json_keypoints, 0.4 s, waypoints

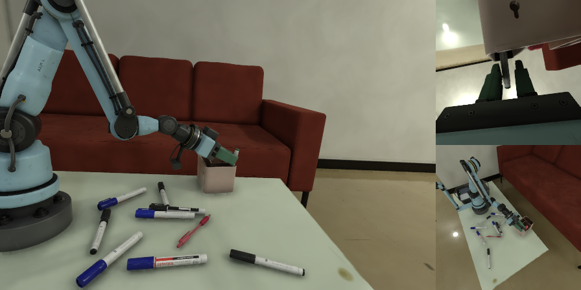R 442 188 109, 83 32 -46, -33 94 5, 25. Camera 336 -458 320, 10 96 -26, 99 -8 7
{"arm": {"points": [342.3, 150.5, 164.2, 449.0, 167.2, 107.4, 434.2, 209.5, 109.8]}}

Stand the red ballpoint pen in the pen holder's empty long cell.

{"arm": {"points": [325.6, 143.6, 180.7, 432.1, 160.3, 123.5, 417.5, 202.6, 126.2]}}
